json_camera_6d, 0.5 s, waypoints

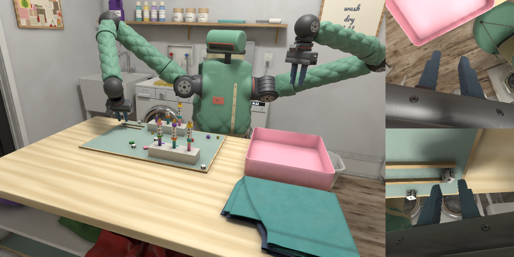R -355 -50 1251, -2 63 78, -100 -4 0, 25. L 423 -190 1003, -3 93 36, -52 -32 79, 27. Camera 1322, 3 -93 -36
{"right": {"position": [-0.355, -0.050, 1.251], "rotation": [-0.028, 0.779, -0.626, -0.999, -0.037, 0.000], "gripper": 0.025}, "left": {"position": [0.423, -0.190, 1.003], "rotation": [-0.854, 0.163, -0.494, -0.519, -0.325, 0.790], "gripper": 0.027}}

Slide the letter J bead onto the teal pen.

{"right": {"position": [-0.356, -0.030, 1.257], "rotation": [-0.020, 0.780, -0.626, -0.999, -0.033, -0.008], "gripper": 0.025}, "left": {"position": [0.423, -0.190, 1.003], "rotation": [-0.854, 0.162, -0.494, -0.519, -0.325, 0.790], "gripper": 0.027}}
